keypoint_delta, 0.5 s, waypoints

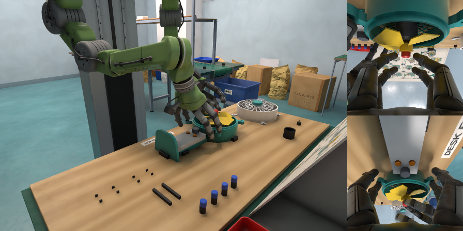R 74 287 634, 29 92 26, -67 0 74, 115, tips 18 -65 147, 18 65 146, -18 66 146, -18 -66 147. L 136 239 691, 60 47 -65, 74 0 67, 32, tips 18 24 147, 18 -24 147, -18 -24 147, -18 24 147. Base. Camera 351, -1 37 93, 100 2 0

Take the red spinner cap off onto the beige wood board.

R500511502493502501499502494t500500500i500500500m500487503r500505501 L503503498502501504496501498i500500500m500500500r500500500 B500500500
